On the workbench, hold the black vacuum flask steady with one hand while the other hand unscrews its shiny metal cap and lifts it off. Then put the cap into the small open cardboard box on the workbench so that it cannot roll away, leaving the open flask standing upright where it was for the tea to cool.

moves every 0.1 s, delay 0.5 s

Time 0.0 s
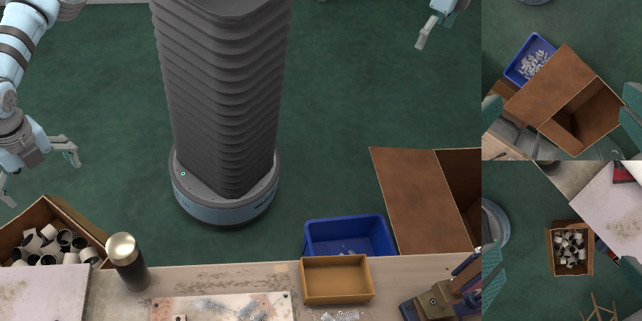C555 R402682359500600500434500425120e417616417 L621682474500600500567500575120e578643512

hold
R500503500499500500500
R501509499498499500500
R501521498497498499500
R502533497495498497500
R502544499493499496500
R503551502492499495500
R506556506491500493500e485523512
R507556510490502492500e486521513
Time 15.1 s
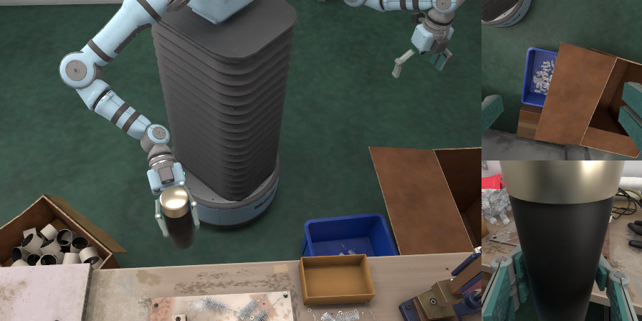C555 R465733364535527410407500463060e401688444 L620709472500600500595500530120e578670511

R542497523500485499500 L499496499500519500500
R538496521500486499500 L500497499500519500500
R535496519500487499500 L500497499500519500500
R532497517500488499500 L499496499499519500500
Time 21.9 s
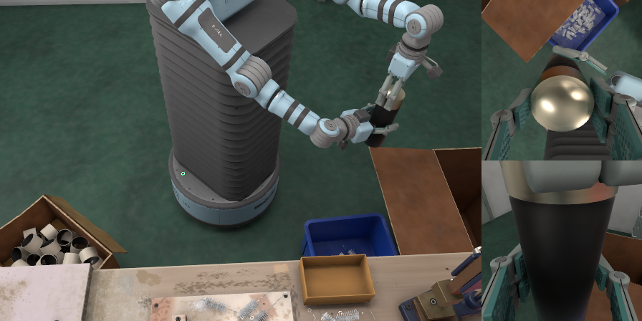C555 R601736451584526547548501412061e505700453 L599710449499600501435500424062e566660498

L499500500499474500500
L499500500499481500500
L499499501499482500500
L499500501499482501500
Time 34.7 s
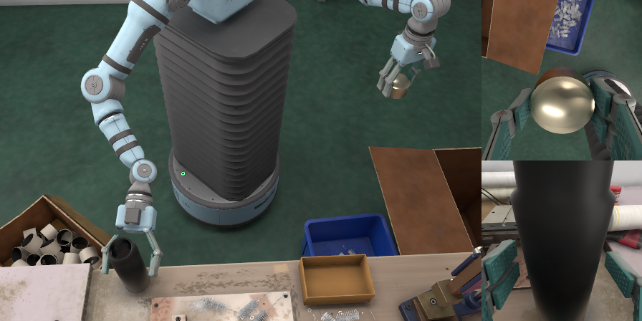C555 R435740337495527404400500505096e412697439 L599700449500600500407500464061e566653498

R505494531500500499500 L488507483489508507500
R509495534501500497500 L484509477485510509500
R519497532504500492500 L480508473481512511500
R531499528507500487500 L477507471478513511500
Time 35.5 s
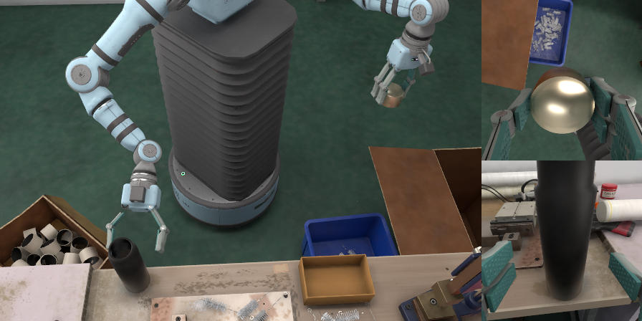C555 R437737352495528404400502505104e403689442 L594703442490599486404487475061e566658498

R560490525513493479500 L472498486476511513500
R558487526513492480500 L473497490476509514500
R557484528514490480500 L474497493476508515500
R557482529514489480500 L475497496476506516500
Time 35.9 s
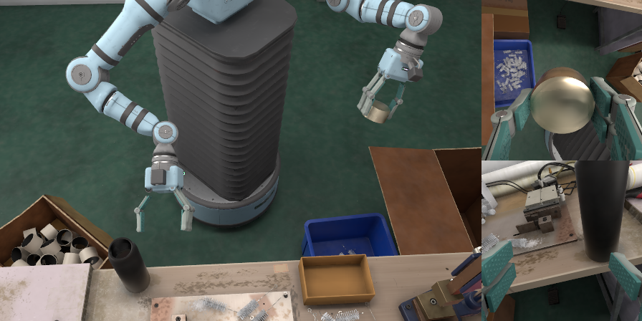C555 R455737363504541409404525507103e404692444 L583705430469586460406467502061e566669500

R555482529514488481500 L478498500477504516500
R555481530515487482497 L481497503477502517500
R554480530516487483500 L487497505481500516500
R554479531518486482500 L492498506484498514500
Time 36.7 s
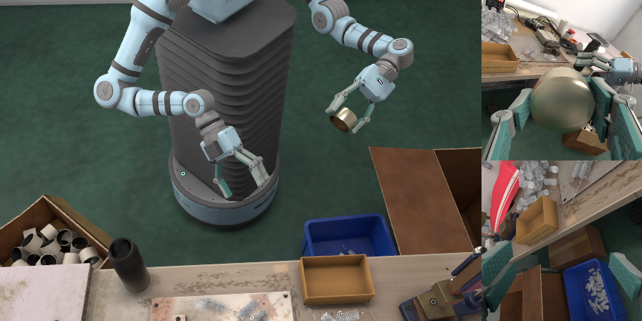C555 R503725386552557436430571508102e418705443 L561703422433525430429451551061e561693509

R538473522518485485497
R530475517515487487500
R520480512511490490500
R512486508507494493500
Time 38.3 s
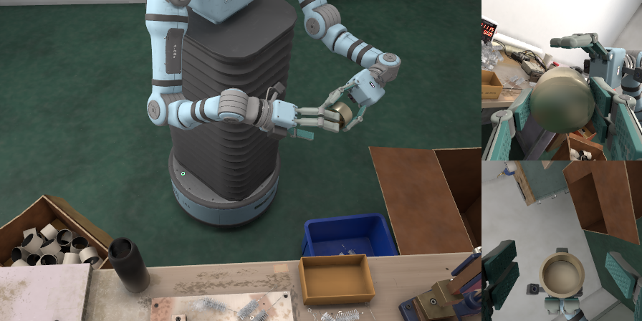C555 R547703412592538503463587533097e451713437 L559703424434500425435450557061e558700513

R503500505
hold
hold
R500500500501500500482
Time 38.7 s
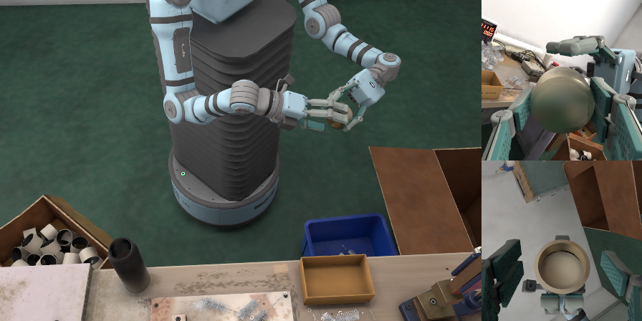C555 R553702419592538504463587533083e460717444 L559703425434500425435450557061e558700513

hold
hold
hold
R500499501499500500490
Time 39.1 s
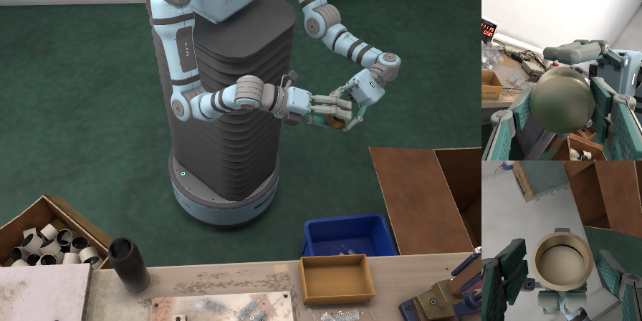C555 R555702422592538504463587533079e464718447 L559703425434500425435450557061e558700513

R500500501499500500490
R500500500500500500490
hold
hold
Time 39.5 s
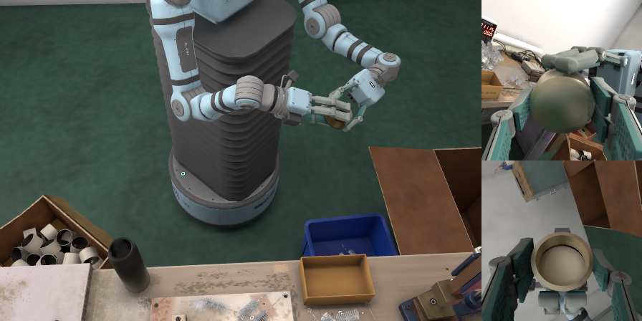C555 R555702422592538504463586534063e464718446 L559703425434500425435450557061e558700513

hold
hold
hold
hold
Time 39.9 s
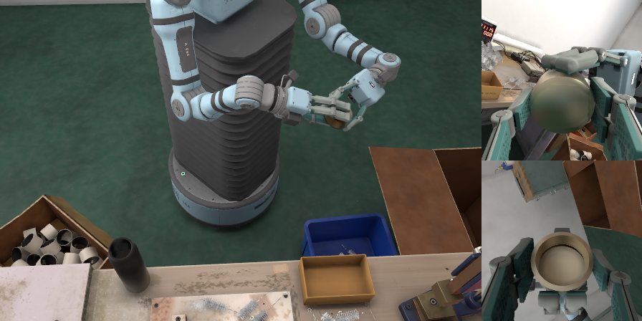C555 R555702422592538504463586534062e464718447 L559703425434500425435450558061e558700513

hold
hold
L500499500500500500510
L500499500500500500509
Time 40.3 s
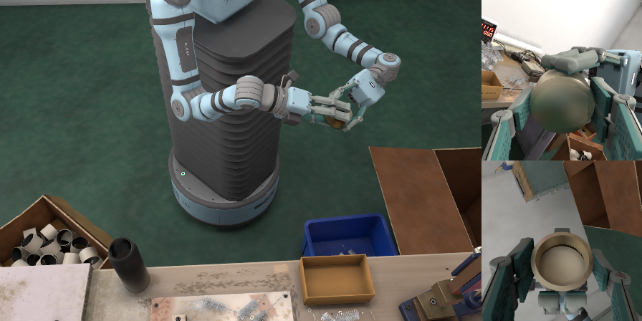C555 R555702422592538504463586534062e464718447 L559703425434500425435450558061e558700513

hold
hold
R499500499 L500500500500500500518
R497500497
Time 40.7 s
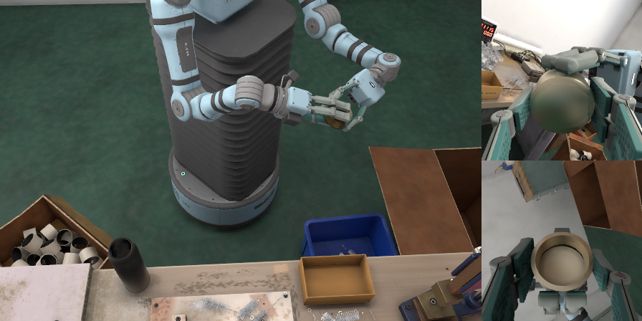C555 R555702422592538504463586534062e464718447 L559703425434500425435450558061e558700513

R492500492 L500500500500500500520
R487500485
R484499476498500501500
R485498468495501503500 L499500500
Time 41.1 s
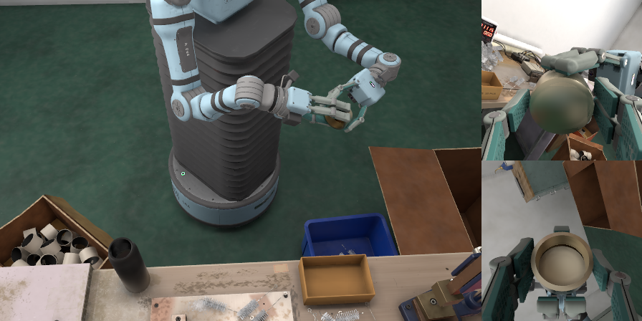C555 R555702422592538504463586534062e464718447 L559703424434500425435450558071e558700513

R489495459490502507500
R496491452485504511500
R503488447481506514500
R507485444478507515500
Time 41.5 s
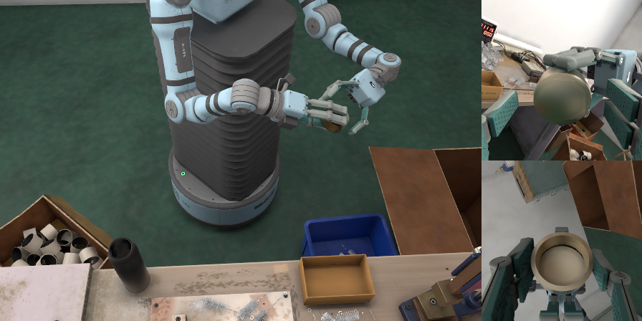C555 R552702418592538504462586533062e459716442 L559703424434500425435450558095e558700513

R508484443477507517500
R508484443477507517500
R508483443477507517500
R507482444477507517500
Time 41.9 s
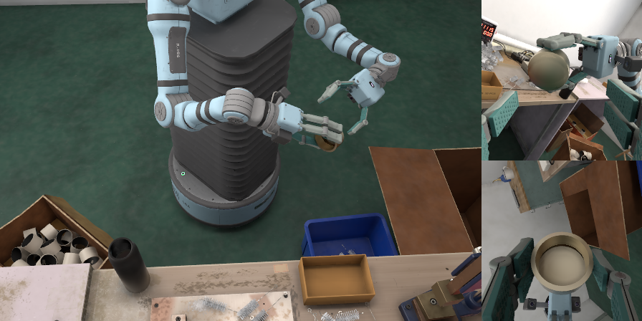C555 R547700401588547497455586522062e457708431 L559703424434500425435450557095e558700513

R507483445477507517500
R507483444477507517500
R506484452479506515500
R506485461481504514500
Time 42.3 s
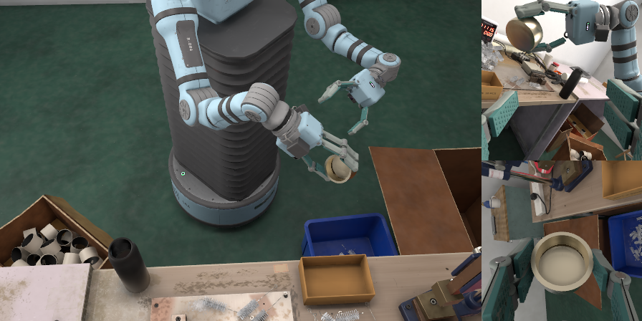C555 R551694376574562473436577500062e475696424 L559703424434500425435450557095e558700513

R505488474485503511500
R503492486490502506500
R502495493494500503500
R501497498
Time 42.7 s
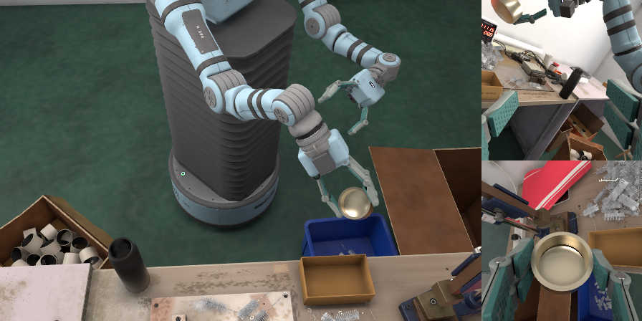C555 R554688350554566447418555486062e490680422 L559703424434500425435450557095e558700513

R501498500499500501500
hold
hold
R500501501 L500501501
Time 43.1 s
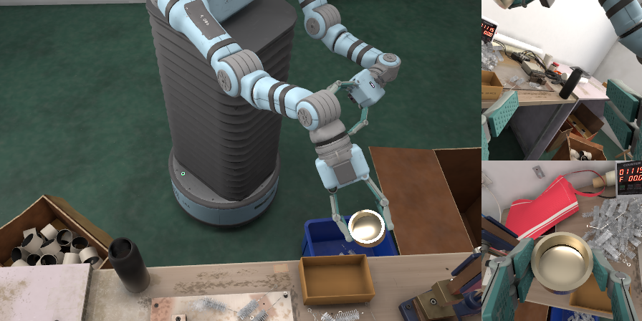C555 R556683337541561432410538480062e497667422 L559703424434500425435450557095e558700513

R500505501e500506500 L500505501e500505500
R500510500e500511500 L500510500e500511500
R500516500e500516500 L500515500e500517499
R500519500e500520500 L500519500e500519500
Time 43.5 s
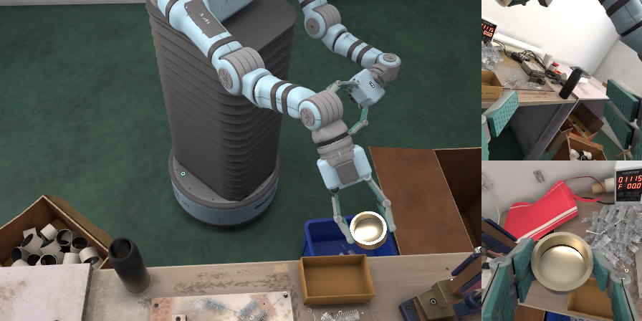C555 R556683337540560431409536479062e498666422 L559703424434500425435450558095e558700513

R500523500e499523500 L500524500e501519500
R500523500e499523500 L500524500e501519500
R500520500e500520500 L500520500e501519500
R500519501e500519500 L500518500e500519500
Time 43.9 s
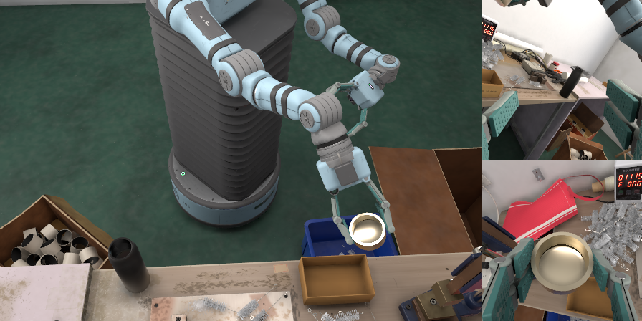C555 R556685337540560431409536479062e498669422 L559705425434500425435450558095e558702513

R500519501e500520500 L500519500e500519500
R500518500e500519500 L500518501e500519500
R500517500e500518500 L500518501e500519500
R499518500e500519500 L500519500e500519500
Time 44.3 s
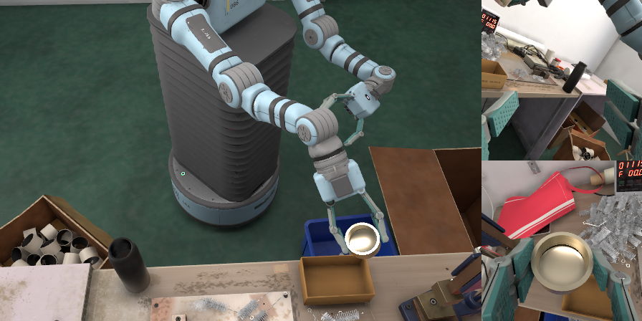C555 R556695337540560431409536479062e497678422 L559715424434500425435450558095e558711513

R499518501e500520500 L500519500e500519500
R500518501e500519500 L500518500e500519500
R500518500e500518500 L500518500e500519500
R500519500e500519500 L500519500e500520500
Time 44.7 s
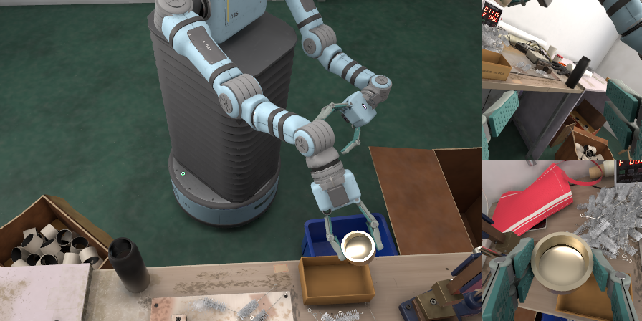C555 R556704337540560431409536479062e497687422 L559724424434500425435450558095e558719513

R500519500e500520500 L500519500e500521500
R500520500e500521500 L500520500e500521500
R500521501e500522500 L500521501e500521500
R500520501e500521500 L500520501e500521500
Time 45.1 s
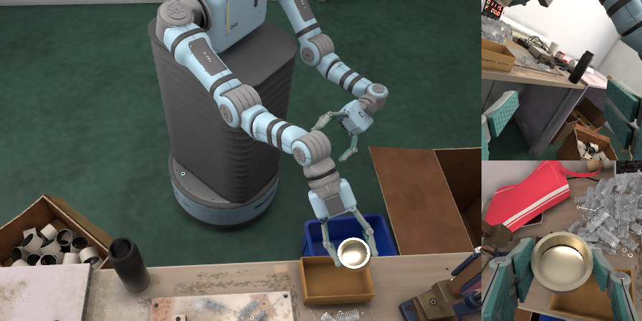C555 R556712337540560431409536479062e497695422 L559732424434500425435450558095e558728513

R500518500e500519500 L500519500e500520500
R500518500e500519500 L499518500e500520500
R500515500e500517500 L500515500e499520500
R500509500e500512499 L500510500e500516500
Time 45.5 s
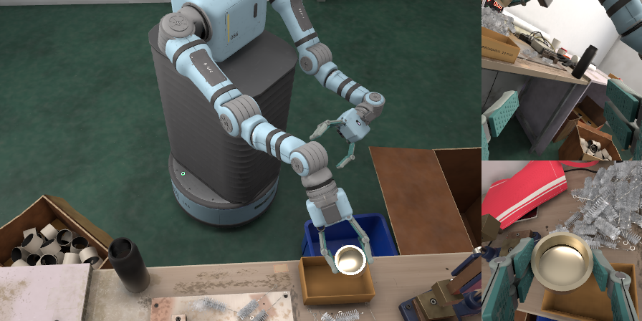C555 R556721337540560431409536479062e497704422 L559741424434500425435450558095e558737513

R500503501 L500504501
hold
hold
hold
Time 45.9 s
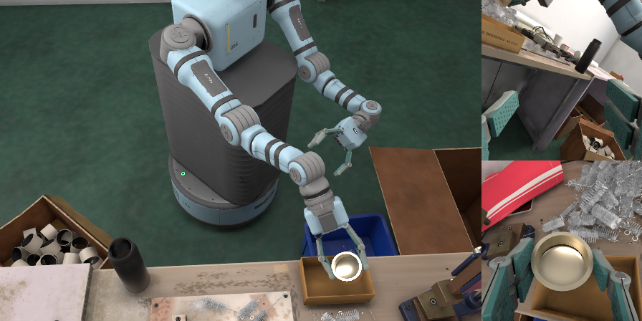C555 R556730337540560431409536479062e497713422 L559750424434500425435450558095e558746513

hold
R499505500
R499510501
R499517502
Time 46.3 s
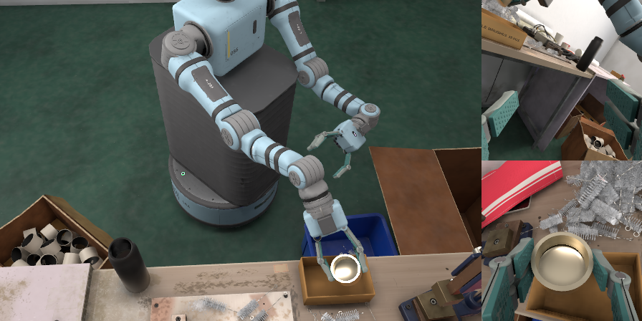C555 R556732337540560431409536479062e498716422 L559752425434500425435450558095e558750513

R499524503500499500500
R499527502
R499527500
R500523500
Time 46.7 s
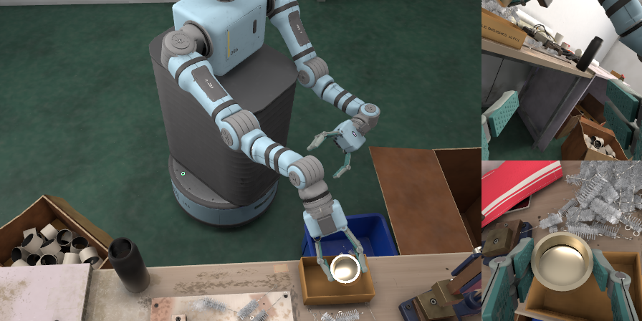C555 R556733337540560431409536479062e497716422 L559752425434500425435450558095e558750513

R500519501
R500513501
R500509501
R500505500
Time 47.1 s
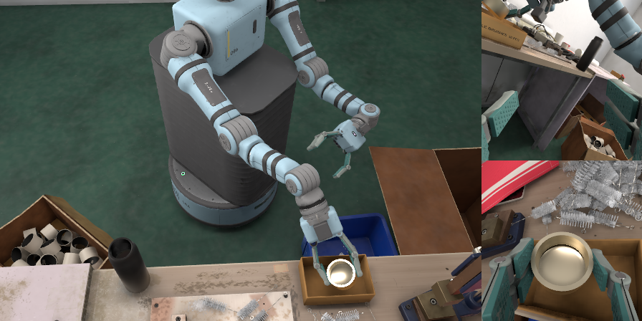C555 R556742338540560431409536478062e496723423 L559752425434500425435450558095e558750513

R499503500
R499504500
hold
hold
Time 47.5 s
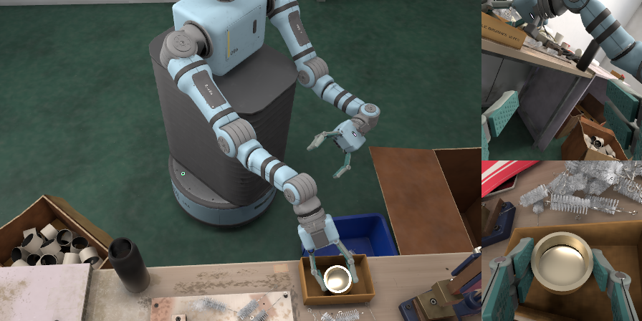C555 R556751338540560431409536478062e495727424 L559752425434500425435450557095e558750513

R500501499500500500500
hold
hold
hold
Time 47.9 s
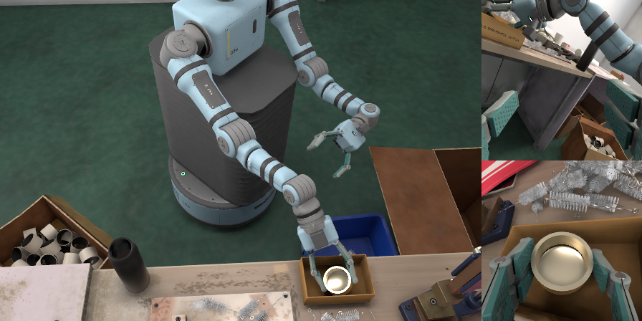C555 R556752338541559431409536477062e495727424 L559752425434500425435450558095e558750513

R500500500
hold
hold
hold
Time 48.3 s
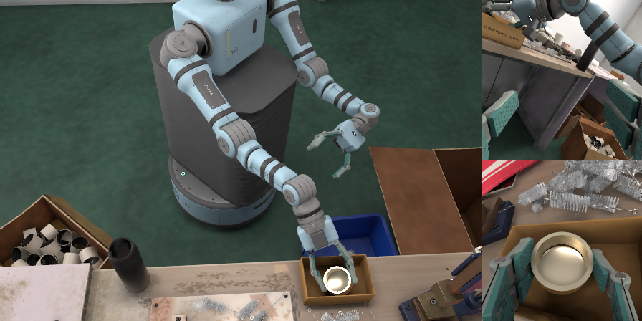C555 R556752338541559430409536477062e495728424 L559752425434500425435450558095e558750513

hold
R500500500500500500511
hold
hold
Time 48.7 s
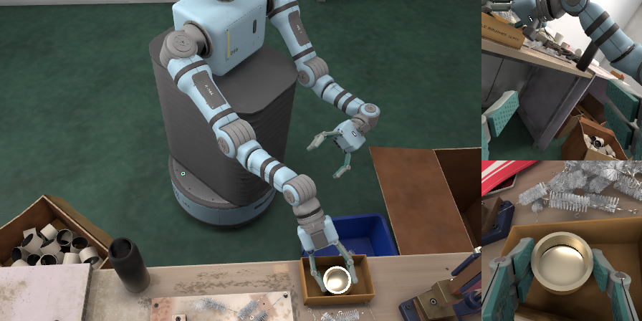C555 R556752338541559430409536477062e495728424 L559752425434500425435450558095e558750513

hold
hold
R500499500501500500500
R500493500
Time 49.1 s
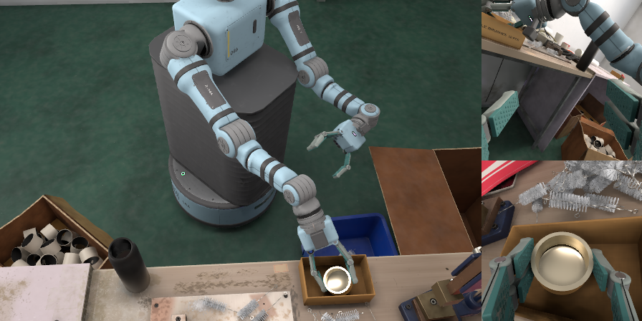C555 R556752338541559430409536477063e495728424 L559752425434500425435450558095e558750513

R499484500
R499476501
R498469503
R496465506500500500507
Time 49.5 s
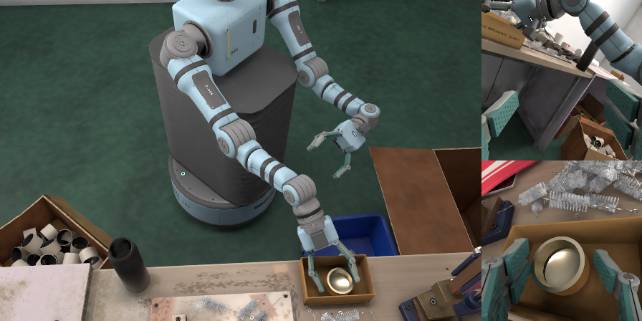C555 R556752338541559431409536477073e495728424 L559752425434500425435450558095e558750513

R492466511
R488468517500501500517
R484469522
R483472523501500500509
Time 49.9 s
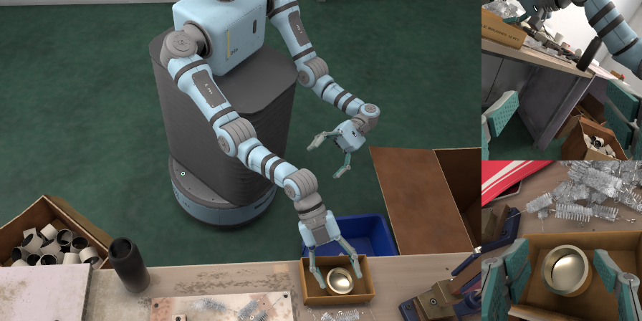C555 R555744338541560431409536478073e496725423 L559752425434500425435450558095e558750513

R484475523
R488481518501500501503
R492488512
R495493506
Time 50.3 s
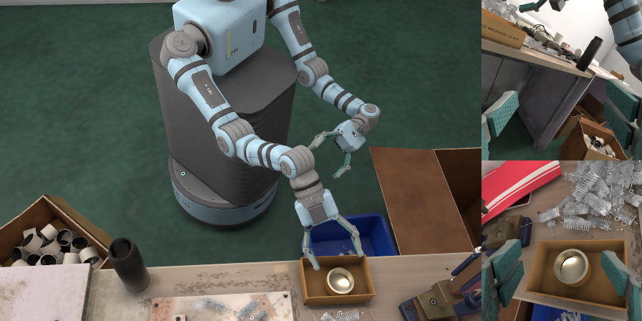C555 R551729344541559431409536478090e495726423 L559752425433500425435450558095e558750513

R498498502500500500500
hold
R500500500
hold
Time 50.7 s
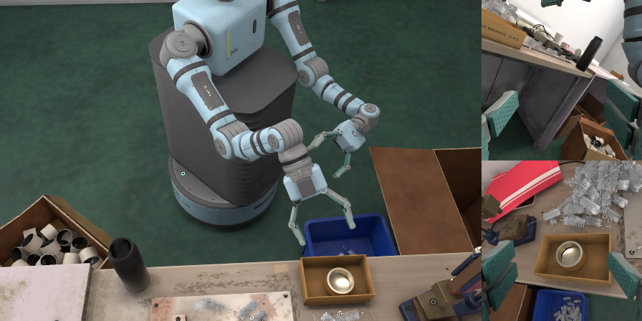C555 R545719353541560431409536478100e493728423 L559752425434500425435450558095e558750513

hold
hold
hold
hold
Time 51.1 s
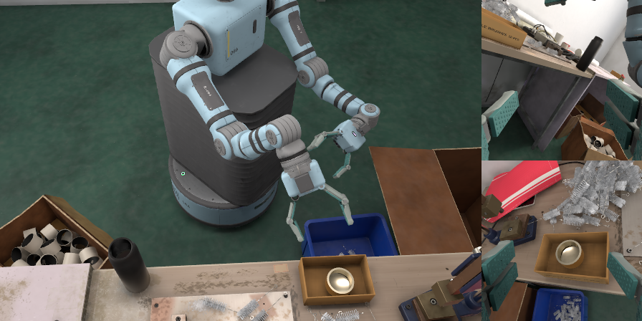C555 R544718354541560431409536478100e493728423 L559752425434500425435450558095e558750513

hold
hold
hold
hold
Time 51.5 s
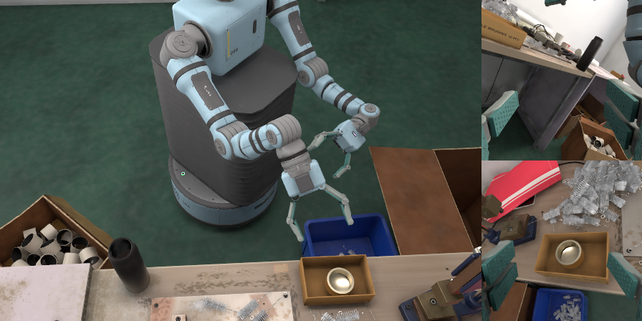C555 R544718354541560431409536478100e493728423 L559752425434500425435450558095e558750513

hold
hold
